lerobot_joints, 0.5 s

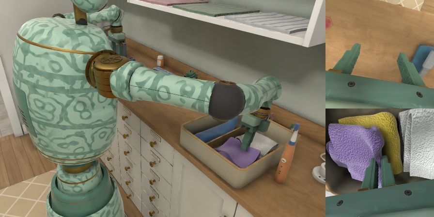R joints 105 67 -108 86 -121 112 -117, 452 -467 64, -25 -4 -97, 96 13 -26, 7. L joints 96 80 -76 119 138 -123 82, 401 387 167, 0 -1 -100, 1 100 -1, 70. Torso joints 280. Base. Camera -200 -855 600, 52 70 -49, 81 -58 3
{"right_j1.pos": 105.1, "right_j2.pos": 67.1, "right_j3.pos": -108.0, "right_j4.pos": 85.8, "right_j5.pos": -120.8, "right_j6.pos": 111.8, "right_j7.pos": -116.6, "right_grip.pos": 7, "left_j1.pos": 96.1, "left_j2.pos": 80.3, "left_j3.pos": -75.9, "left_j4.pos": 119.1, "left_j5.pos": 137.7, "left_j6.pos": -123.2, "left_j7.pos": 81.6, "left_grip.pos": 64, "t1.pos": 279.5, "forward.pos": 0.0, "left.pos": 0.0, "turn_left.pos": 0.0}

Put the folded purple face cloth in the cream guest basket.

{"right_j1.pos": 104.6, "right_j2.pos": 65.5, "right_j3.pos": -108.0, "right_j4.pos": 83.2, "right_j5.pos": -120.3, "right_j6.pos": 111.2, "right_j7.pos": -119.2, "right_grip.pos": 4, "left_j1.pos": 96.1, "left_j2.pos": 80.2, "left_j3.pos": -75.9, "left_j4.pos": 119.1, "left_j5.pos": 137.7, "left_j6.pos": -123.2, "left_j7.pos": 81.6, "left_grip.pos": 64, "t1.pos": 279.5, "forward.pos": 0.0, "left.pos": 0.0, "turn_left.pos": 0.0}
